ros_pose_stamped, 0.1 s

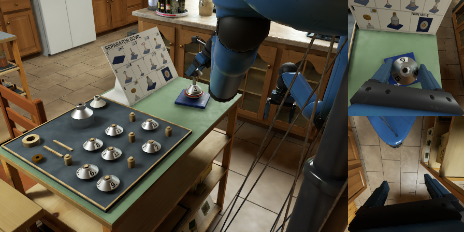R 360 -302 879, -2 1 -100, 75 66 -1, 94. L 667 -32 1035, 53 20 -82, 36 -93 0, 71. Base. Camera -429 647 1579, 75 -40 -53, -45 -89 2
right_pose: {position: {x: 0.3601, y: -0.3023, z: 0.8785}, orientation: {x: -0.411, y: -0.912, z: 0.001, w: 0.011}}
right_gripper: {position: 0.0940}
left_pose: {position: {x: 0.6672, y: -0.0319, z: 1.0354}, orientation: {x: -0.939, y: -0.177, z: -0.291, w: 0.053}}
left_gripper: {position: 0.0706}
base: {forward: 0.0000, left: 0.0000, turn_left: 0.000}

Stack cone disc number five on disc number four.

right_pose: {position: {x: 0.3602, y: -0.3022, z: 0.8785}, orientation: {x: -0.411, y: -0.912, z: 0.001, w: 0.011}}
left_pose: {position: {x: 0.6665, y: -0.0317, z: 1.0125}, orientation: {x: -0.939, y: -0.176, z: -0.291, w: 0.053}}
left_gripper: {position: 0.0625}
base: {forward: 0.0000, left: -0.0001, turn_left: 0.000}
